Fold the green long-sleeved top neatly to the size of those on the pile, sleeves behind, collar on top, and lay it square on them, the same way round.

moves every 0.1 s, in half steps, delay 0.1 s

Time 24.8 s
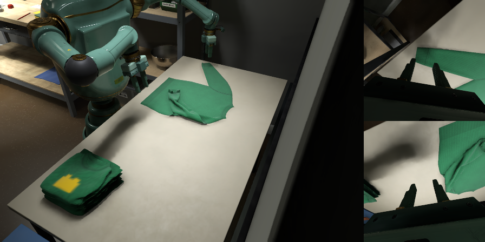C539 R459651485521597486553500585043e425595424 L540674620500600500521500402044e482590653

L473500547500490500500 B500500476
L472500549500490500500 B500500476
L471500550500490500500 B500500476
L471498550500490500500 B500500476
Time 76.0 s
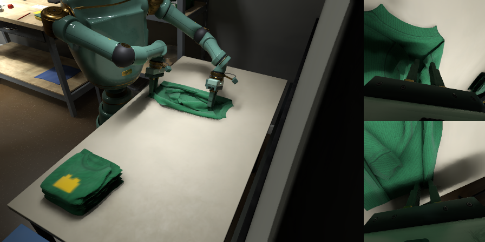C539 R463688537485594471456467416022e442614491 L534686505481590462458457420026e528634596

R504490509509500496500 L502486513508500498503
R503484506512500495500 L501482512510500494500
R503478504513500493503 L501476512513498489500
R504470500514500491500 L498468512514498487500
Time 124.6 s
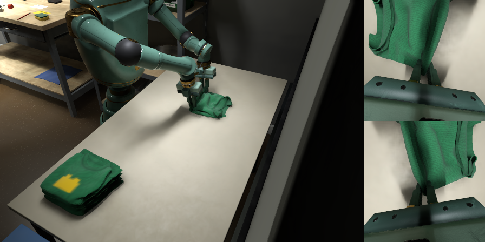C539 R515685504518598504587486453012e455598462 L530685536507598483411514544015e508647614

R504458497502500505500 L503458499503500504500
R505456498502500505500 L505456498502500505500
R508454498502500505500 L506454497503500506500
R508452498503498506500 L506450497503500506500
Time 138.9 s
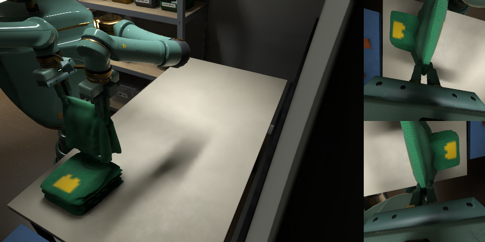C539 R410623420511599494453500412011e342557388 L442623406489599506547500588013e496592450

hold
hold
hold
hold
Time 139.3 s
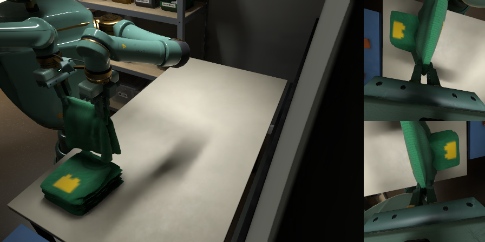C539 R410623420511599494453500412011e342557388 L442623406490599506547500588013e496592450

hold
hold
hold
hold
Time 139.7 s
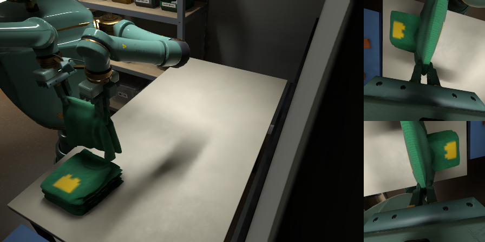C539 R410623420511599494453500412011e342557388 L442623406490599506547500588013e496592450

hold
hold
hold
hold
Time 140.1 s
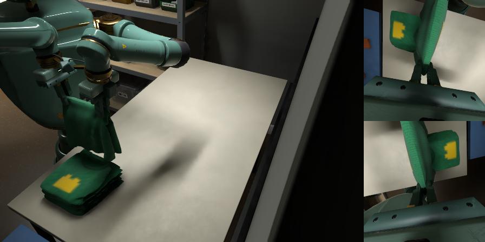C539 R410623420511599494453500412011e342557388 L442623405490599506547500588013e496592450

hold
hold
hold
hold
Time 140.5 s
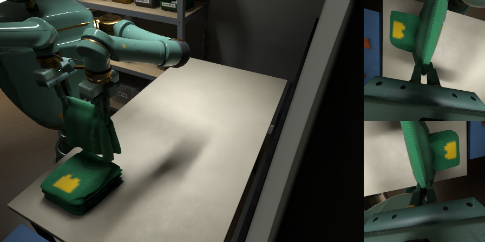C539 R410623420511599494453500412011e342557388 L442623405490599506547500588013e496592450

hold
hold
hold
hold
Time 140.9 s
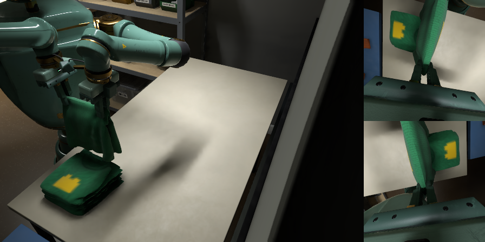C539 R410623420511599494453500412011e342557388 L442623405490599506547500588013e496592450

hold
hold
hold
hold
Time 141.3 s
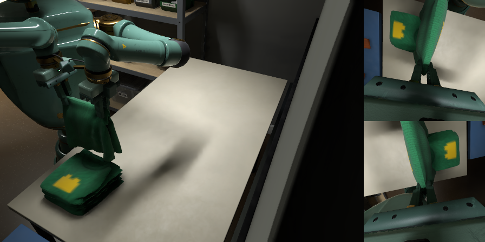C539 R410623420511599494453500412011e342557388 L442623405490599506547500588013e496592450

hold
hold
hold
hold
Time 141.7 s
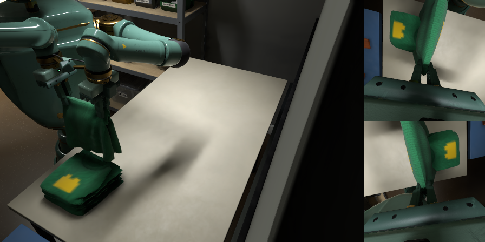C539 R410623420511599494453500412011e342557388 L442623405490599506547500588013e496592450

hold
hold
hold
hold
hold
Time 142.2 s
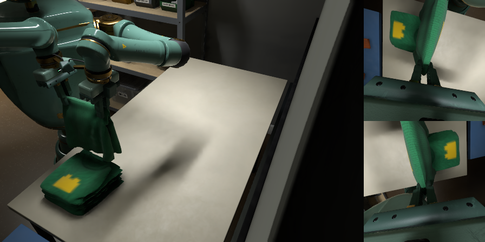C539 R410623420511599494453500412011e342557388 L442623405490599506547500588013e496592450

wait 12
R502502505 L503502504
R505508507 L505506507
R506512510 L506512510
R508512511 L508514511500500500500
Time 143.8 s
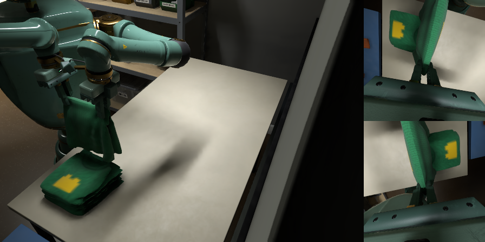C539 R411624421511599494453500411011e343558388 L442623406490599506547500588013e497593451

R509514514500500500500 L510514512
R510516515 L510514512
R510516515 L509516514
R509516514 L510516515
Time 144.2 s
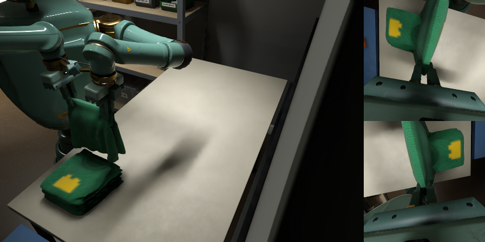C539 R413627423511599494454500411011e347559389 L444626408489599506546500589013e498595453

R509514514 L510516512500500500500
R509512514 L508514511
R507510513 L508512511
R504510509 L507508508
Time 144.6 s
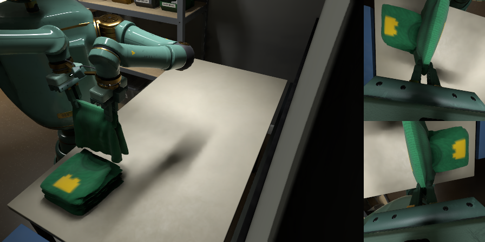C539 R415630426511599494454500411011e351561389 L446630411489599506546500589013e500598456

hold
L499500502
R499498502
hold
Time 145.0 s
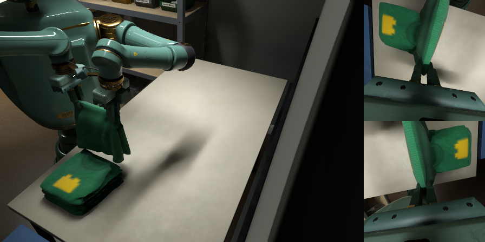C539 R416631427511599494454500411011e352562390 L447631412489599506546500589013e501599458

hold
hold
hold
R497500501 L498498499
